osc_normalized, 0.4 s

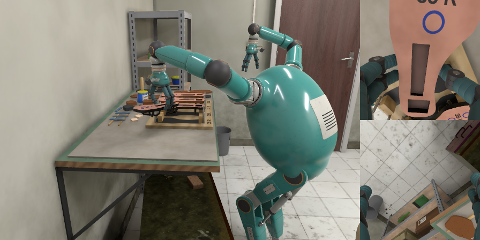R 372 -279 192, 0 0 -100, 0 100 0, 126, tips 0 -75 146, 12 74 147, -12 74 147. L 288 542 131, -1 -3 -100, 99 13 -2, 48, tips 0 32 145, 12 -34 147, -12 -33 146. Base. Camera -618 1293 466, 69 -65 -33, -69 -72 -1

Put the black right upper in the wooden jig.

[0.000, 0.000, 0.000, 0.000, 0.000, 0.000, -1.00, 0.000, 0.000, 0.000, 0.000, 0.000, 0.000, 0.000, 0.000, 0.000, -0.008, -0.357, 0.050, -0.059, 0.016, -0.670, 0.46, 0.000, 0.000, 0.000, 0.000, 0.000, 0.000, 0.000, 0.000, 0.000, 0.000, 0.000, 0.000]
